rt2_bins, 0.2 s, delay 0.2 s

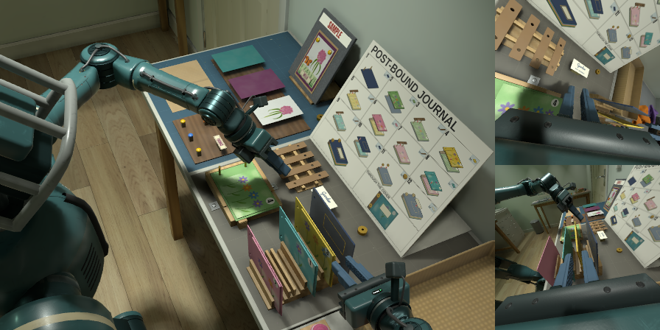R 548 -183 160, 1 95 -30, 100 1 4, 18. L 575 121 116, 56 -39 -73, 11 -84 53, 13. Base. Camera 146 -652 1021, 29 64 -71, 92 -40 0

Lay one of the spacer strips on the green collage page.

0 128 128 128 128 128 128 214 152 137 124 166 144 117 225 128 128 128
